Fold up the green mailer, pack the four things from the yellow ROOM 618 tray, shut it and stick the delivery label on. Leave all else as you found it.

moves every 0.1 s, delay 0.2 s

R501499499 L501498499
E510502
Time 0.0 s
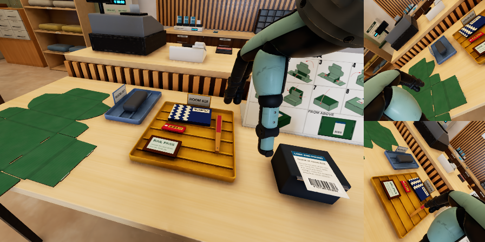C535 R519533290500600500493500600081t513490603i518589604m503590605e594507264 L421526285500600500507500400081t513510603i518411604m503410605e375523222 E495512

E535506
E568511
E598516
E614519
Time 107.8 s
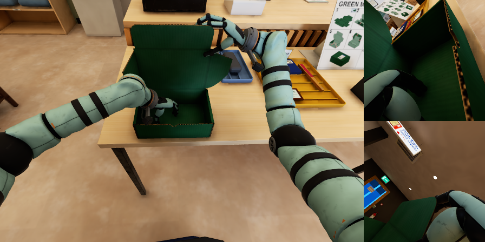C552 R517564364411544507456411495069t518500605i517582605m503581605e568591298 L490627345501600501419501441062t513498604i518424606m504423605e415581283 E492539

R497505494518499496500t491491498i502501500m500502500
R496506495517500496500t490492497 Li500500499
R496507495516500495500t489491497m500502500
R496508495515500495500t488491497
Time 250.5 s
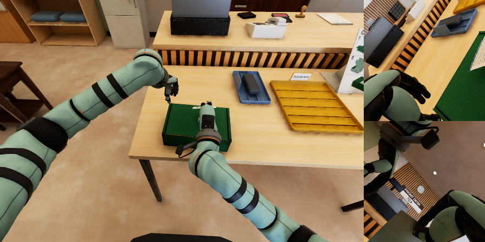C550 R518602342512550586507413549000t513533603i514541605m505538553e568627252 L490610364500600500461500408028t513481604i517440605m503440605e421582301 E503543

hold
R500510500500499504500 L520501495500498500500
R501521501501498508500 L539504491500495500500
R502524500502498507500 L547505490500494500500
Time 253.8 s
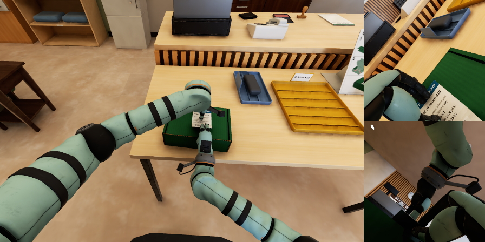C550 R518626342507534594514407533000t513532604i514541605m505538553e571629247 L520628359501600501473501404029t512483604i517441605m503441605e447589301 E503543

R500495499t500503499i500499500 Lt501498500
R500494500t500499500i500501500 Lt501497500
R500493500i500502501
R500493500t500500499i499503501 Li501497501m500498501
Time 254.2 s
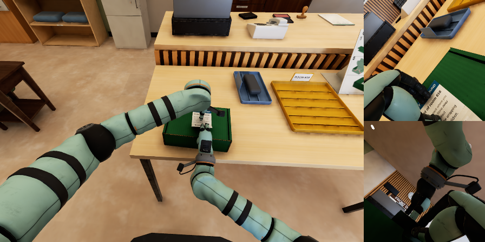C550 R518625342507534594513407533000t513530604i514540605m505538553e571629247 L520628359501600501473501404029t513482605i518441605m503441605e447589301 E503543

Rt500500499i499505501 Lt501497499
Rt501497499i499508501m500500501 Lm500497501
R500497496t500495499i498513501m500499505 Li501497501
R500498493t501495499
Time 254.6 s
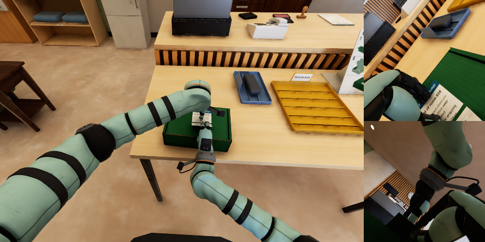C550 R518624342507534594513407533002t513526605i514542605m505538553e571629247 L520628359501600501473501404029t513482605i518441605m504441605e447589301 E503543

R499498491i500506499m500500505 Lt500501500i501496501
R499498489i500501499m500501503 Lt499502500i501495501
R498498489t501503499m500500502
R498497489t501504500m500500502 Li500493502m500496502
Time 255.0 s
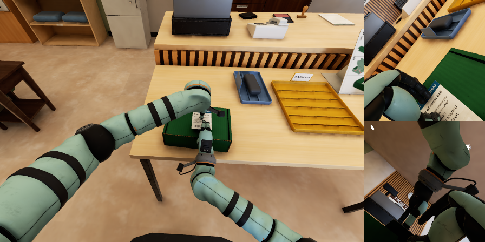C550 R518623340507534594513407533015t512517604i513553606m505537558e571629245 L520628359501600501473502404025t513480604i518443605m504441605e447589301 E503543

R498497488t501505499 Li500492502
R498497487t501506499m500500502 Li500490502m500494502
R497497487t501507499 Li500488502
R498496485t500500499i500505500 Lt500499501i500487502
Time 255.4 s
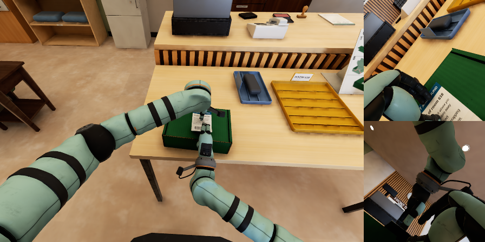C550 R518623336507534594513406533015t513517605i513552605m505537561e571630242 L520628358501600501473501404026t513482604i518445604m504442604e447589301 E503543

R504493479499500500500t500489500i500511500m500499501e507502485 Li500488502
R511488472497500500500t499483501i500516500e514502476 Li500488501m499496502
R525485475495500501500t500481501i500517500e522499474
R537483483493501501500t500483500i500516500e531494478 Lt500500499i500488501
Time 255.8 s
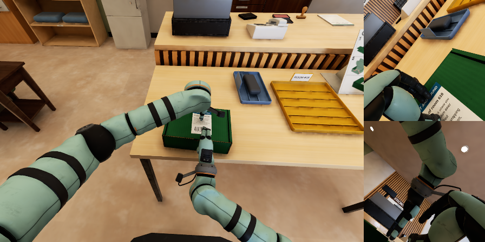C550 R518621330506534594513407533016t513518604i513557605m505537562e573631238 L520628359501600501473502404028t513481605i518442605m504439605e447589302 E503543

R542483488492501501500t500490500e534490481
R543483488492500501500t500497500e536488482
R543482488493500501500t500502500e538484484
R539483489493501501500t500503500e535482487
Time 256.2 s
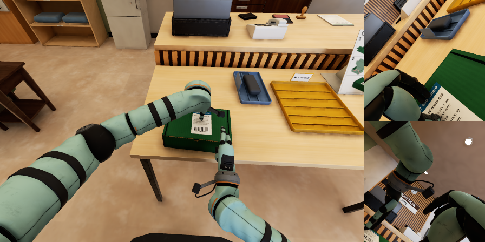C550 R534614320506546589515412544048t513497605i513578606m505536562e589627226 L520628359501600501473502404029t512481604i517440605m503440605e447589302 E503543

R524490494 Lm500497502
hold
hold
Li501491501
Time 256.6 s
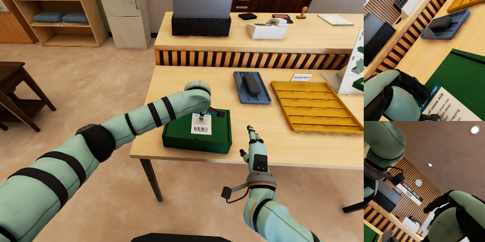C550 R547609316505553585516416551045t513499605i513578606m505536562e599622223 L520628359501600502473502404029t512481604i517440605m503440605e447589302 E503543

R500499501
Li501491502
L498503501
L498497501
L499491498
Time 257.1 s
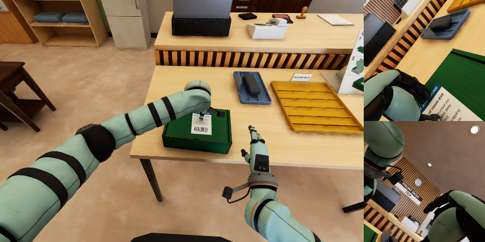C550 R547609316505552585516416551045t513500605i513578606m505536562e599622222 L520628359501600502473502404029t512481604i518440605m504440605e447589302 E503543

L499488492i500498500
L497489484i499506499m500502499
L497493479500501500500i499508498m500503498e491502499
L497497477
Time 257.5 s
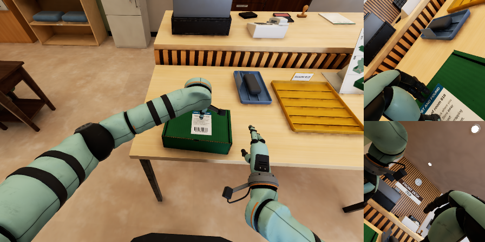C550 R547609315505553585516416551045t513500605i513578606m505536562e599622220 L519624356500600500473500404034t512481604i518432607m503437607e445589300 E503543

L497499477i500503499
L498503483
L498508492
L499510497
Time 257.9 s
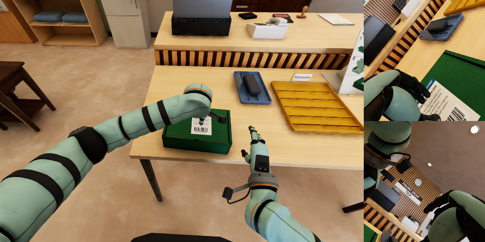C550 R547609315505552585516416551045t513500605i513578606m505536562e599622221 L518624347500600501472501404029t512481604i518440605m503440605e441592300 E503543

L500511499500501500500
L499508499
L499504498
L499504499
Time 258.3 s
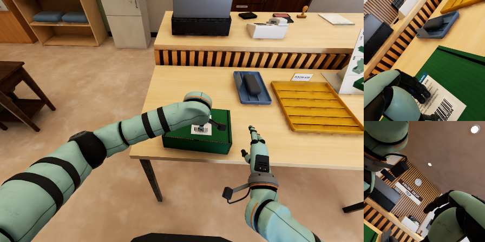C550 R547609315505552585516416551045t513500605i513578606m505536562e599622221 L518628346500600501471501404028t512481604i518441605m503440605e441594299 E503543

hold
Li500500501m500500501
hold
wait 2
L493484499t500504501i500495501m500495501
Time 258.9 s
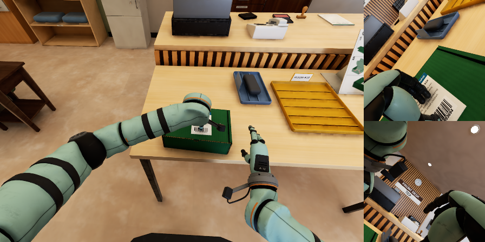C550 R547609315505552585516416551045t513500605i513578606m505536562e599622222 L518628347501600502471502404028t512481604i518441605m503441605e441594299 E503543

L485466498t500509501i500488501m501488501
L469466497t500514501i500485500m500485500
L455476495t500515500i500486499m500486499e460493500
L448482495
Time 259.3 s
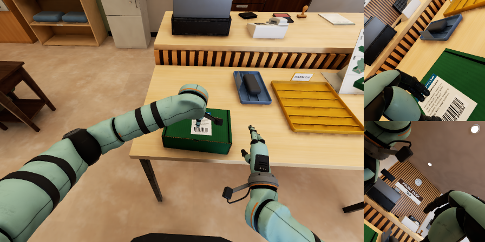C550 R547609315505553585516416551045t513500605i513578606m505536562e599622221 L513619346500600501471501404042t512487605i518433606m504432606e438592299 E503543

L446485496
L447486496
L448485496
L448485496
